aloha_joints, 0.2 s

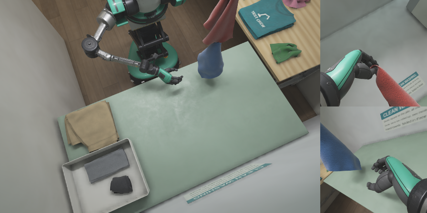R joints 107 52 -99 107 78 -11 77, 594 3 115, -4 87 -49, 99 10 9, 45, tips 15 17 124, 21 77 125, 4 77 125, -13 77 121, -27 80 110. L joints 140 33 -49 65 67 -62 15, 599 187 690, 81 -30 -50, -47 17 -87, 0, tips 17 -45 123, 25 -58 127, 4 -53 125, -13 -48 121, -28 -50 110. Torso joints 135. Base. Camera 1059 -291 1206, -27 9 -96, 38 92 -2
[2.444, 0.583, -0.849, 1.130, 1.169, -1.078, 0.258, 0.00, 0.017, -0.045, 0.123, 0.025, -0.058, 0.127, 0.004, -0.053, 0.125, -0.013, -0.048, 0.121, -0.028, -0.050, 0.110, 1.866, 0.907, -1.736, 1.869, 1.365, -0.198, 1.347, 0.47, 0.015, 0.017, 0.124, 0.021, 0.077, 0.125, 0.004, 0.077, 0.125, -0.013, 0.077, 0.121, -0.027, 0.080, 0.110, 0.135, 0.000, 0.000, 0.000]

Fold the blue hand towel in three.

[2.443, 0.584, -0.849, 1.131, 1.169, -1.077, 0.259, 0.00, 0.019, -0.074, 0.106, 0.020, -0.035, 0.117, 0.004, -0.044, 0.121, -0.013, -0.049, 0.121, -0.028, -0.051, 0.110, 1.866, 0.908, -1.736, 1.870, 1.365, -0.198, 1.347, 0.47, 0.015, 0.018, 0.124, 0.021, 0.077, 0.125, 0.004, 0.077, 0.125, -0.013, 0.077, 0.122, -0.027, 0.080, 0.110, 0.135, 0.000, 0.000, 0.000]
